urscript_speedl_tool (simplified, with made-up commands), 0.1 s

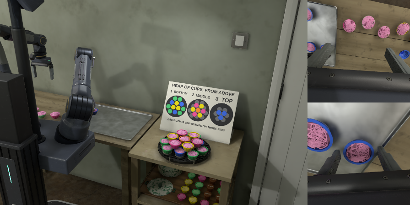R -461 859 1831, -2 99 17, -99 0 -15, 75. L -663 614 1746, 0 100 0, -95 0 30, 110. Base. Camera 1644, 1 41 91, 100 -2 0

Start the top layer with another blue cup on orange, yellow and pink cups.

right: speedl(in_tool([0.000, 0.000, 0.000, 0.00, 0.00, 0.00]), a=5)
right: rq_move(123)
left: speedl(in_tool([0.000, 0.000, 0.000, 0.00, 0.00, 0.00]), a=5)
left: rq_move(0)
set_base([0.000, 0.000, 0.00])
